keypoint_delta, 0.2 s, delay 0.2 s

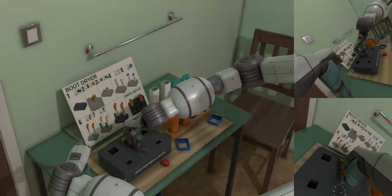R -54 1086 1207, 1 100 4, -58 -3 81, 21, tips 22 38 153, 30 78 154, 5 80 155. L -220 971 945, 0 91 42, 0 42 -91, 119, tips 22 14 152, 30 -130 154, 6 -130 154. Base. Camera 1183, 0 58 82, 100 0 0

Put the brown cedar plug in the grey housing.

R500500500504501495496500505t500496500i500504500m500504500 L500500500 B500500500
